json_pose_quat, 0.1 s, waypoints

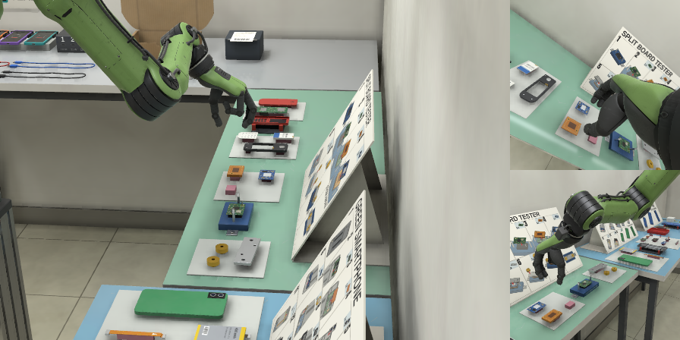R 393 -463 148, 0 -3 -100, 9 -100 3, 46, tips 15 16 125, 24 77 125, 6 78 125, -10 40 66. Base. Camera -1395 -900 869, 89 19 -42, 20 -98 -2
{"arm": {"position": [0.393, -0.463, 0.148], "rotation": [0.013, 0.999, 0.045, 0.000], "gripper": 0.046, "thumb": [0.015, 0.016, 0.125], "index": [0.024, 0.077, 0.125], "middle": [0.006, 0.078, 0.125], "ring": [-0.010, 0.040, 0.066]}, "base": [0.000, 0.000, 0.000]}

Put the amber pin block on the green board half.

{"arm": {"position": [0.393, -0.463, 0.122], "rotation": [0.018, 0.999, 0.045, 0.000], "thumb": [0.015, 0.015, 0.125], "ring": [-0.010, 0.040, 0.067]}, "base": [0.000, 0.000, 0.001]}
